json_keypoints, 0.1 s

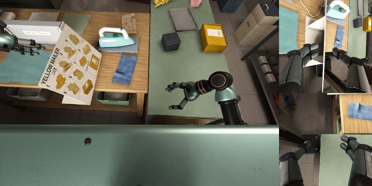R 346 -157 1037, -1 64 -77, 100 1 0, 79, tips 0 -49 145, 12 48 147, -12 48 147. L 545 491 1169, 39 -46 -80, -6 -88 48, 36, tips 0 27 146, 12 -26 147, -12 -26 147. Base. Head 0 66. Camera 111 2 1627, 41 0 -91, 0 -100 0
{"right": {"points": [346.4, -234.0, 1128.8, 295.9, -157.3, 1036.9, 395.3, -156.5, 1036.8], "thumb": [0.0, -48.7, 145.4], "index": [11.5, 48.0, 146.8], "middle": [-11.5, 47.5, 146.6]}, "left": {"points": [498.8, 546.0, 1264.8, 543.8, 466.0, 1182.5, 547.2, 515.5, 1155.6], "thumb": [0.0, 27.2, 145.7], "index": [11.5, -26.3, 146.6], "middle": [-11.5, -26.3, 146.6]}, "base": [0.0, 0.0, 0.000], "head": [0.002, 1.150]}

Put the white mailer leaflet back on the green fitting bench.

{"right": {"points": [347.1, -234.3, 1128.3, 296.3, -157.5, 1036.5, 396.2, -156.6, 1036.3], "thumb": [0.0, -49.4, 145.3], "index": [11.5, 48.4, 146.8], "middle": [-11.5, 47.9, 146.6]}, "left": {"points": [519.8, 522.1, 1225.2, 565.4, 442.4, 1143.0, 568.4, 491.9, 1115.9], "thumb": [0.0, 26.7, 145.7], "index": [11.5, -26.8, 146.7], "middle": [-11.5, -26.0, 146.6]}, "base": [0.0, 0.2, 0.000], "head": [0.004, 1.150]}
